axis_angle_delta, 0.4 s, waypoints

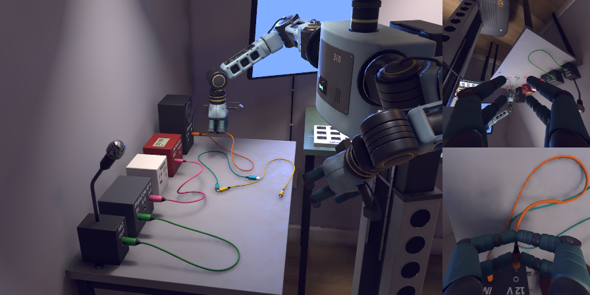R 317 -518 72, -2 1 -100, 33 94 0, 0, tips 19 -5 108, 19 7 108, -19 11 107, -19 -11 107. L 248 312 295, 11 -66 -74, 99 17 0, 31, tips 19 24 131, 19 -23 131, -19 -23 131, -19 24 131. Base. Camera 556 1006 717, -14 -90 -41, -99 17 -2

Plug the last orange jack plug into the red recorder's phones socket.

right position: 8.1 7.7 -2.6; rotation: -0.35 -0.90 0.27 0.6; thumb: 0.0 0.6 -0.5; index: 0.0 -1.0 -0.8; middle: 0.0 -0.9 -0.6; ring: 0.0 0.9 -0.6
left position: 0.0 0.0 0.0; rotation: -0.83 -0.34 -0.44 0.1; gripper: 3.1; thumb: 0.0 0.0 0.0; index: 0.0 -0.1 0.0; middle: 0.0 -0.1 0.0; ring: 0.0 0.1 0.0
base: 0.0 0.0 0.0
